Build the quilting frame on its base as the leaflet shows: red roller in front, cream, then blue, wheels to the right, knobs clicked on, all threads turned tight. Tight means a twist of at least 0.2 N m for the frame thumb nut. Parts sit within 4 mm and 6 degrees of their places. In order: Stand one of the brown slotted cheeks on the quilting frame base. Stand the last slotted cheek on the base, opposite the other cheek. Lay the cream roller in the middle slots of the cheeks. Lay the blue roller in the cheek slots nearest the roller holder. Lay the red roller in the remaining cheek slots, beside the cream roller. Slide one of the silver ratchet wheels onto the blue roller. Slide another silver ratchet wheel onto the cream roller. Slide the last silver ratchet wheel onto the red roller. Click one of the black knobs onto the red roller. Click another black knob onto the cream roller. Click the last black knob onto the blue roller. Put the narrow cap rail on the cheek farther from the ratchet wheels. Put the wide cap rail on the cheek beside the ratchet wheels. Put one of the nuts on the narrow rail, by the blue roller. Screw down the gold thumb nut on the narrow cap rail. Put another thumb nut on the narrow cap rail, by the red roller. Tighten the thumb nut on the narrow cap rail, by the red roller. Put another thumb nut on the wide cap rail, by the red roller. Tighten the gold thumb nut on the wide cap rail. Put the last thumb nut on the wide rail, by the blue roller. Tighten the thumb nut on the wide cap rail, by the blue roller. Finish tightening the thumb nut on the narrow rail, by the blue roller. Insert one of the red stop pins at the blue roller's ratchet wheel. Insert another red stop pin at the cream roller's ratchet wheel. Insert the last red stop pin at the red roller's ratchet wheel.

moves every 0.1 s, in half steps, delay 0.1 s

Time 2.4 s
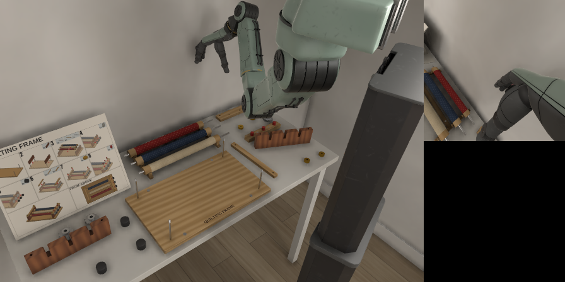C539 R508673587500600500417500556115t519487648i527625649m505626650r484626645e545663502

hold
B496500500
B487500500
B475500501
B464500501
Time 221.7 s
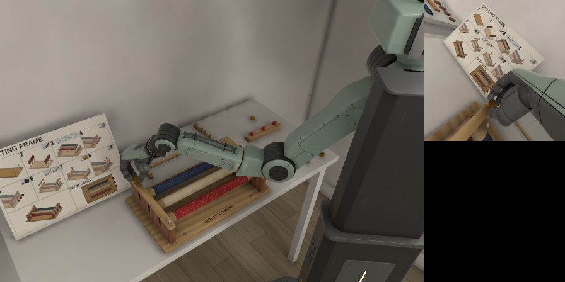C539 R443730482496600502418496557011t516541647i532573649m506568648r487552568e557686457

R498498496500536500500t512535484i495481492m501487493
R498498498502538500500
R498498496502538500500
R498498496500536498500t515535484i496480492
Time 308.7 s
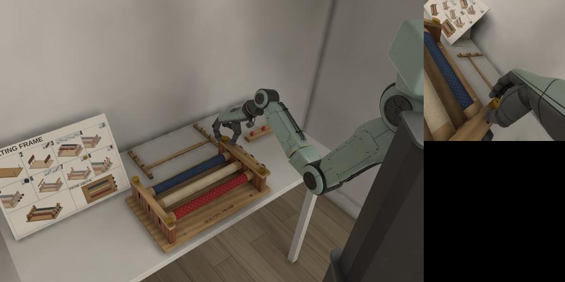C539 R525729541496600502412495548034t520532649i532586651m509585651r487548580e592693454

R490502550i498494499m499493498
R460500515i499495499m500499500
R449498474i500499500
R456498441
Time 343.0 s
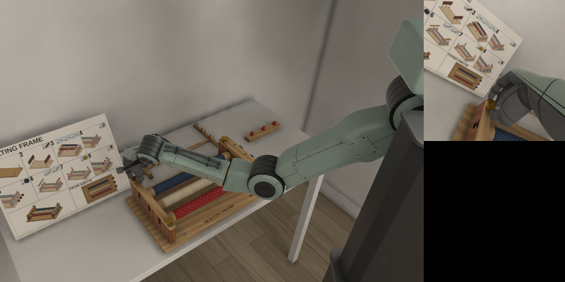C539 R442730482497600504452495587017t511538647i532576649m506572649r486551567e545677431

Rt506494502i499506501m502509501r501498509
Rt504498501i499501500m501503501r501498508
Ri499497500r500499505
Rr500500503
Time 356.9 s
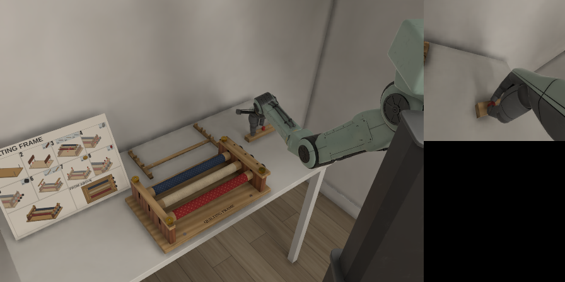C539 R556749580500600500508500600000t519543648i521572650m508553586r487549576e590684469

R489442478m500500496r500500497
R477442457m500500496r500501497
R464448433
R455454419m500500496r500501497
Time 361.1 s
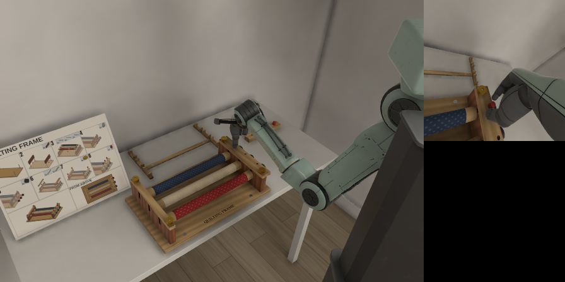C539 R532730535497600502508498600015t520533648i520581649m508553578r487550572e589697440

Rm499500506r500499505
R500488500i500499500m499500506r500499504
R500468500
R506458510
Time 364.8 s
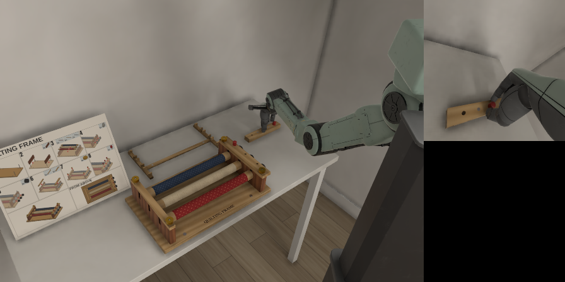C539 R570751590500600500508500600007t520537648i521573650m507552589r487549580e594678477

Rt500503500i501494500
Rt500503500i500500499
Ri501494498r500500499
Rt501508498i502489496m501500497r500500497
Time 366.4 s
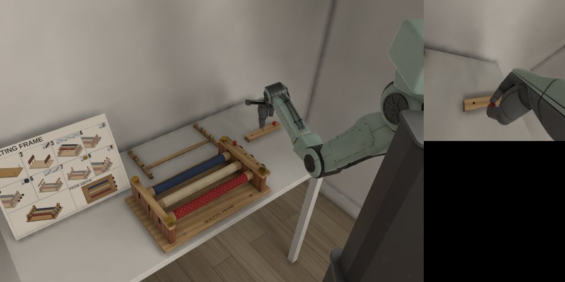C539 R563734573500600501508499600002t519540648i522568651m508553577r487550569e594690461

R461468409
R461470409
R461470407
R461468407
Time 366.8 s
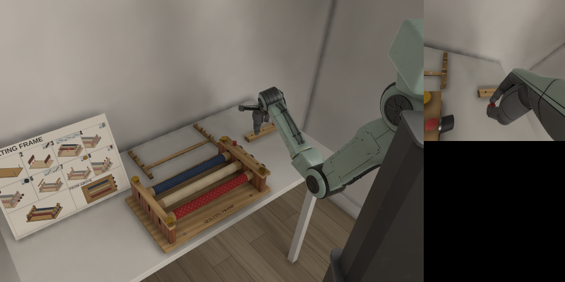C539 R555727552500600502508498600002t519540648i522568651m508554576r487551567e594696447

R461468409
R463468413
R463474417
R472496437
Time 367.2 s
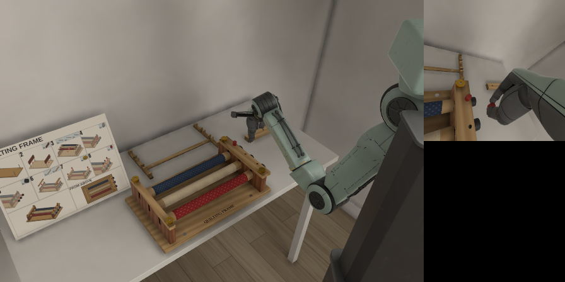C539 R546719530500600502508498600002t519540648i522568651m508554576r487551567e594700435

R483516461t504514496r500501500
R491524482
R496518496
R500510500
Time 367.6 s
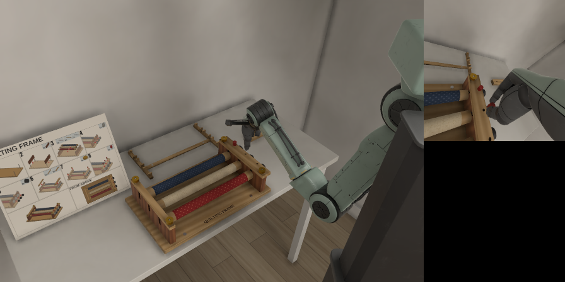C539 R543722522500600501508499600002t521540648i522568651m508554576r487552567e595701432

hold
hold
hold
R500506502500498502500
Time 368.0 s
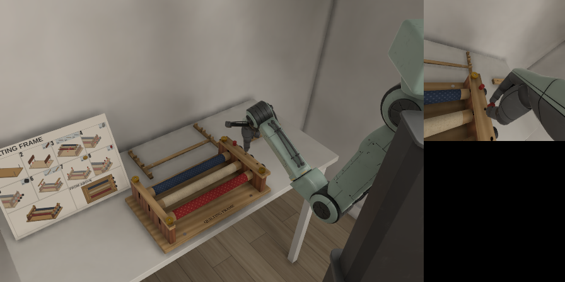C539 R543723522500600500508500600002t521540648i522568651m508554576r487552567e595701431

R500512502500498504500
R502514502
R502512500
R500512500502500500500
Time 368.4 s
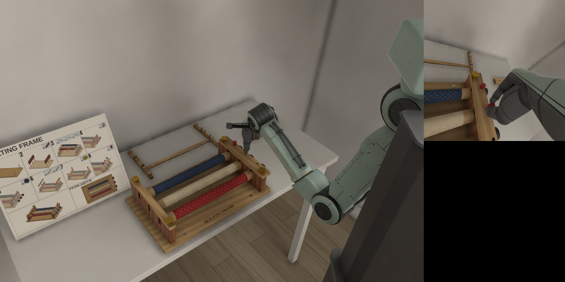C539 R543726522498600500507500600002t521540648i522568651m508554576r487552567e597701430

R500514500
R500516500
R500518500
R500512500
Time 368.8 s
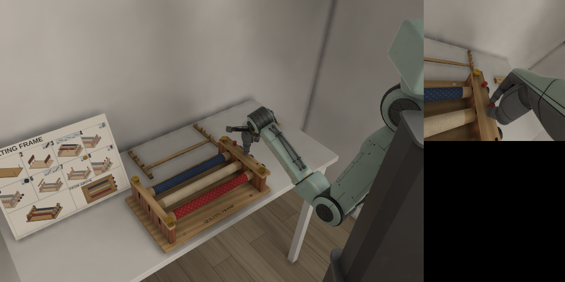C539 R543729523499600501507499600002t521540648i522568651m508554576r487552567e598702429

hold
hold
Rt501511497i501488496
Rt500504499i500496499
Rt500499500i500501500
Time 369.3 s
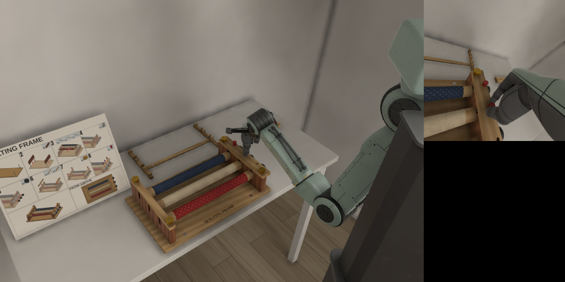C539 R543730523499600501507499600002t521540648i522568651m508554576r487552567e598702429

hold
Rt500499500
Rt500499500i500501500
Rt501497500i500503500
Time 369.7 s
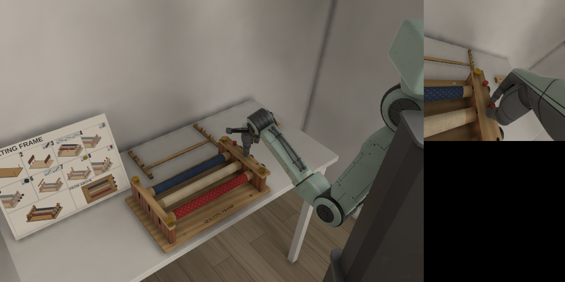C539 R543730523499600501507499600005t521537649i522570651m508554576r487552567e598702429

Rt500493500i499509499m500500502r500499503
Rt499491500i498511499m500497505r500499506
Rt499494500i498508499m500499508r500499506
Rt499499500m500500507r500499507
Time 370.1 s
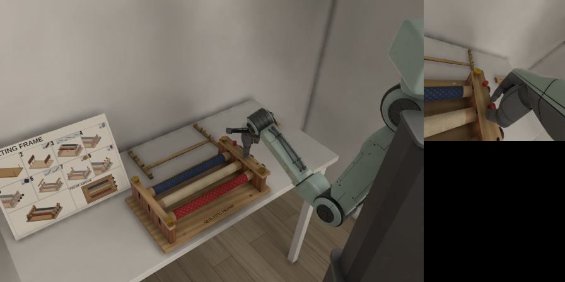C539 R543730523499600501507499600016t520530649i521579650m508552580r487551572e598702429

Rm500500503r500499506
R500496500t500502500m500500503r500498505
R500480500t500502500m499500503
R502462502
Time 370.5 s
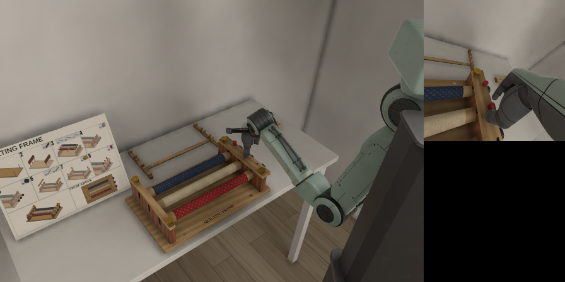C539 R543730523499600501507499600017t520530649i520581650m509552585r487549578e598702429

R511458518m500500503r500500501
R519466537m500500503
R534492563
R543516581m500501501
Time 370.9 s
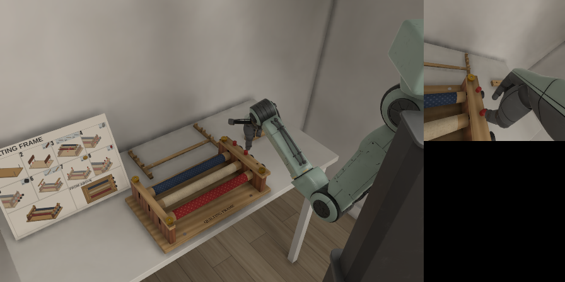C539 R546721528498600501507499600016t520532649i520581650m508552589r487549580e595700435

R549524588
R549524588500500500500
R549526588
R549526588
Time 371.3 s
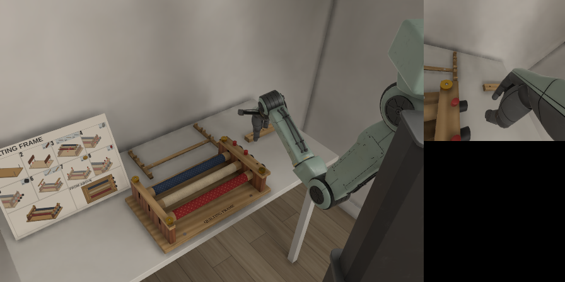C539 R556727548499600500507500600016t520532649i520581650m508552589r487549580e596697446

R549526588502502498500
R549526588
R547526588
R547524586
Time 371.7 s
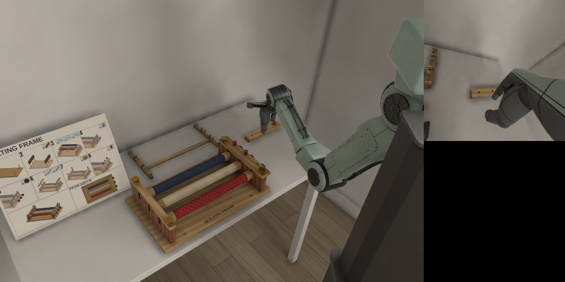C539 R565732565500600499508501600016t520532649i520581650m508552589r487549580e596693456

R549524586502500500500
R549526586
R545524583
R541520577
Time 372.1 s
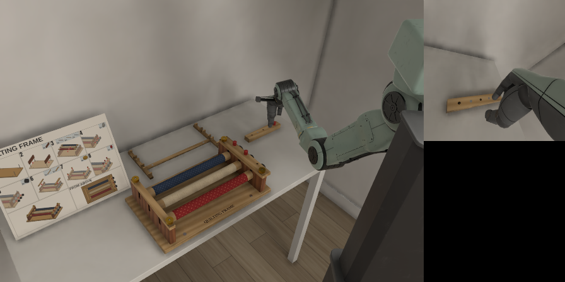C539 R576737584500600499507501600016t520532649i520581650m508552589r487549580e598684471

R534518565
R530516553
R519510533
R506502514
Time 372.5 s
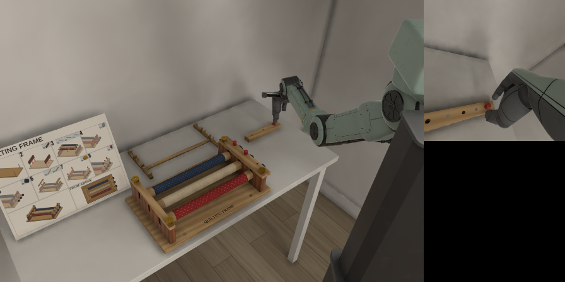C539 R584742600499600499508501600016t520532649i520581650m508553589r487549580e600671486

hold
hold
R498518500
R498536500
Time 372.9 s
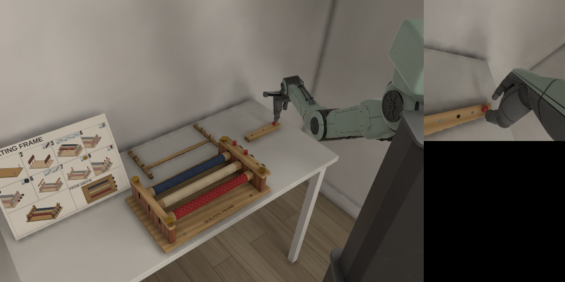C539 R585742601500600500508500600016t520532649i520581650m508553589r487549580e600671486

R498540500
R498536500
R498522498
hold
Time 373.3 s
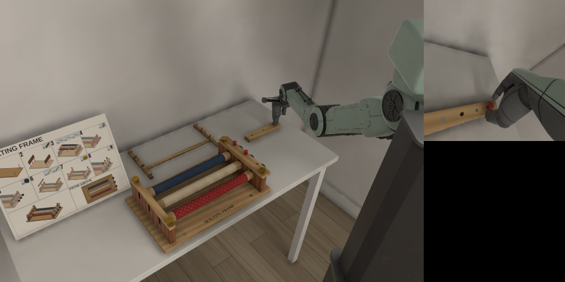C539 R584750601500600500508500600016t520532649i520581650m508553589r487549580e600668489

hold
R500500500500500498500
hold
hold
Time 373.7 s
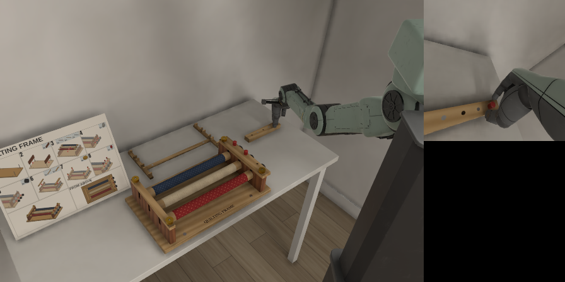C539 R584751600500600500508500600016t520532649i520581650m508553589r487549580e599668489

Rt500501500
Rt499504500i500496500
hold
Rt499504500i500496500
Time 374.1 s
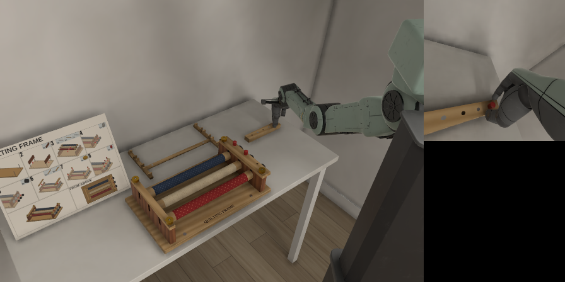C539 R584751601500600500508500600013t520534649i520580650m508553589r487549580e599668489

Rt500504500i500496500
Rt500504500i500496500
Rt500504500i500496500
Rt500504500i500496500
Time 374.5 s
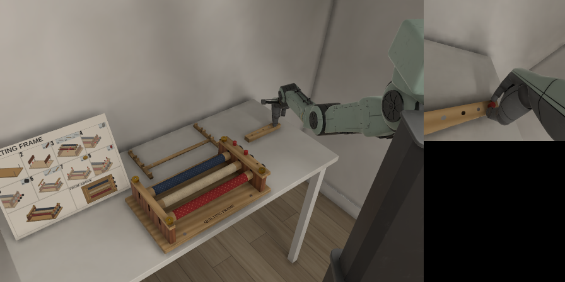C539 R584751601500600500508500600006t519539649i521575650m508553589r487549580e599668489

Rt500504500i500496500
Rt500504500i500495500
Rt501504499i501495499m500500499r500500499
Rt501510497i502490497m500500496r500500496
R500498500t502515494i503486494
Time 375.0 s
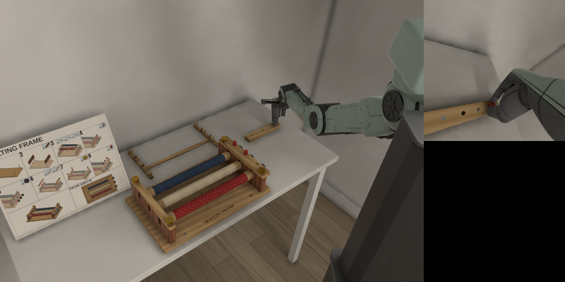C539 R584751601500600500508500600002t519541649i521572651m508553589r487549579e599668489

R500480500i502487495m500500496r500500496
R500460498t501516495i502485495m500500496r500500497
R496450486500502500500m500500496r500500497
R491452470500504500500m500500496r500500497
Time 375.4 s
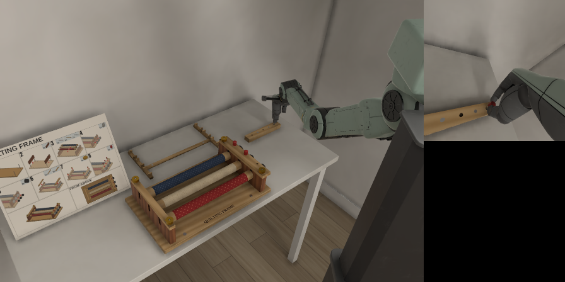C539 R584745600500600500508500600000t519543648i522571650m508553583r487549574e600670487

R484462453500506500500t502515496m500500496r500501497
R478474439498506500500
R476482429498506500500i502484495m500500497r500501497
R471480417498506500500m500500497r500501497
